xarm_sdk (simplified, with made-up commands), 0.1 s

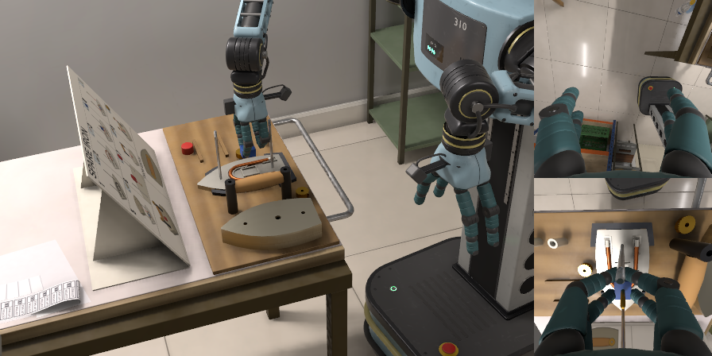R 490 -173 93, 0 0 -100, 18 98 0, 0, tips 19 -7 127, 19 4 126, -19 17 131, -19 -17 131. L 412 410 277, 0 0 -100, 0 -100 0, 112, tips 19 66 131, 19 -66 131, -19 -66 131, -19 66 131. Base. Camera 1034 1129 1057, -32 -73 -60, -90 44 -6
right.set_servo_cartesian([490.3, -172.5, 93.0, -179.9, 0.1, 169.9])
right.set_gripper_position(0)
right.move_thumb(18.6, -7.3, 127.1)
right.move_index(18.6, 4.1, 126.1)
right.move_middle(-18.6, 16.9, 131.1)
right.move_ring(-18.6, -17.4, 131.0)
left.set_servo_cartesian([412.1, 409.9, 277.4, 179.9, 0.1, 0.0])
left.set_gripper_position(850)
left.move_thumb(18.6, 66.1, 131.1)
left.move_index(18.6, -66.1, 131.0)
left.move_middle(-18.6, -66.1, 131.0)
left.move_ring(-18.6, 66.1, 131.0)
base.move(0.0, 0.0, 0.0)

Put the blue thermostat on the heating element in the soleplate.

right.set_servo_cartesian([490.1, -172.6, 82.0, -179.9, 0.1, 169.6])
right.set_gripper_position(29)
right.move_thumb(18.6, -12.9, 129.7)
right.move_index(18.6, 10.7, 129.2)
right.move_middle(-18.6, 10.0, 129.1)
right.move_ring(-18.6, -10.4, 129.0)
